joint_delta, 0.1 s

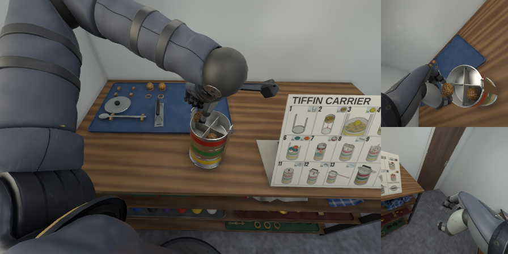R joints -43 48 113 129 86 -101 21, 208 -550 323, 35 -1 -94, 80 -52 30, 26, tips 15 26 124, 24 67 125, 6 67 125, -10 40 66, -21 39 59. L joints 124 37 -109 130 83 -101 115, 423 180 212, -9 15 -98, -86 -51 0, 20, tips 15 -22 125, 14 -70 126, 7 -44 66, -10 -41 59, -21 -41 54. Torso joints 623. Head 30 49. Camera 118 39 542, 57 33 -75, 50 -87 0

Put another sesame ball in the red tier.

R500499499500500501499500t500500500i500499500m500500501r500500500l500500500 L508495480504498518509485t500492499i501508499m500500500r500500500l500500500
